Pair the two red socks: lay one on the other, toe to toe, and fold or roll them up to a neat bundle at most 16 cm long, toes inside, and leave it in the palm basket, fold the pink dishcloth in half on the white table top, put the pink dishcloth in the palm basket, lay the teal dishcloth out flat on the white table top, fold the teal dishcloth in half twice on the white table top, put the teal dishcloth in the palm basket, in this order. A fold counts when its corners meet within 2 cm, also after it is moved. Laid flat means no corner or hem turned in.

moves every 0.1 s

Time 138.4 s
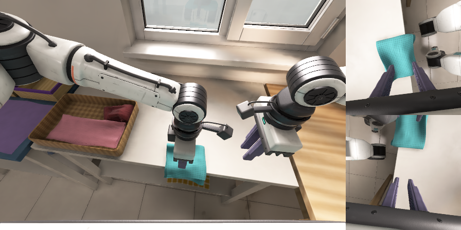C551 R555604297500600500510500599024e625531274 L508618299500600500487500401050e436528308 E500552

B444500499
B442500499
B445500500
B451500500
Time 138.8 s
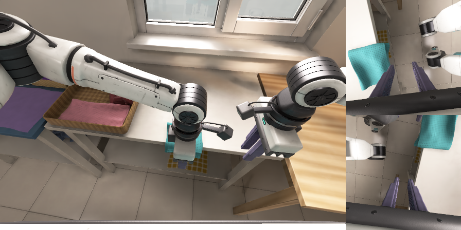C551 R555603297500600500510500599024e625531274 L508618299500600500487500401050e437528308 E500552

B462500500
B475500500
B490500500
hold
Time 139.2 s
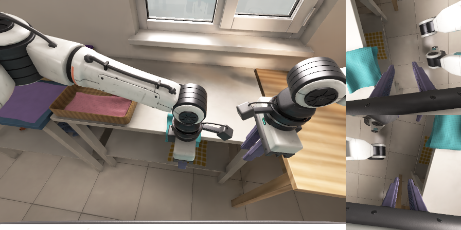C551 R555603297500600500510500599024e625531271 L508618299500600500487501401050e437528305 E500552

hold
hold
hold
hold
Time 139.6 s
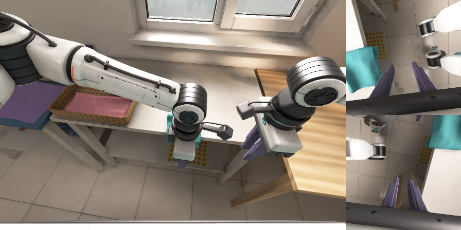C551 R555603297500600500510500599024e625531271 L508618299500600500487500401050e437528305 E500552

hold
L500502503505500499505
L499505507512500498509
L497509512521500498500
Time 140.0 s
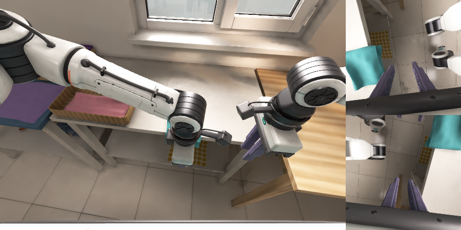C551 R555603297500600500510500599024e625531271 L508619301502599513487513402050e437527305 E500552

L496512517529500497516
L497513520533500496500
L497513520534500495500
L498512520534500494500
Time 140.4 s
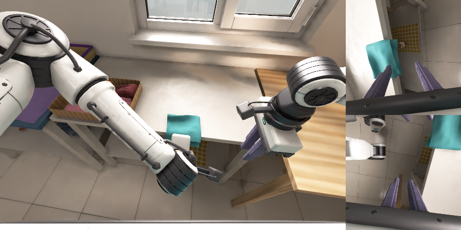C551 R555603297500600500510500599024e625531271 L506625309507581558489559420066e447528305 E500552

L499511519531501495500e525545496
L500507514524501496500e512547495
L499505509516500497500e503537495
L500502505508500499500e500519497
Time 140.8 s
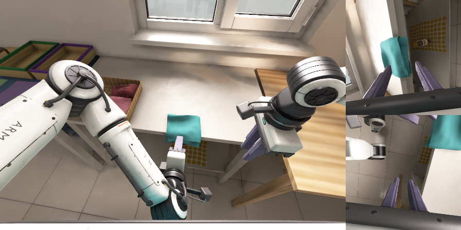C551 R555603297500600500510500599024e625531271 L505629314511558581492581443066e453546303 E500552

hold
hold
hold
L500502501500500500534
L500504502500500500538
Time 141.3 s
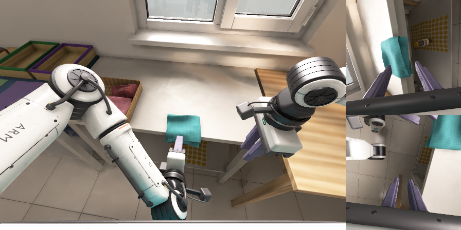C551 R555604297500600500510500599024e625531271 L505629315511557581492582443066e453547303 E500552

L501508504e494510499
L501512508e489516498
L501515514e490514498
L503516519e490513498
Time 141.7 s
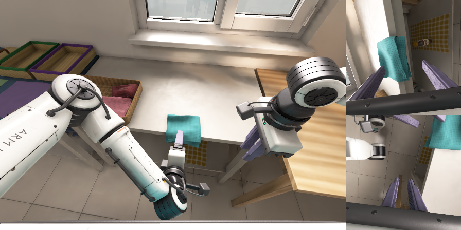C551 R555604297500600500510500599024e625531271 L506635320511557581492582443104e450552302 E500552

L504512523e487510499
L503507525e484509499
L503504526e485507499
L504503525e490503500
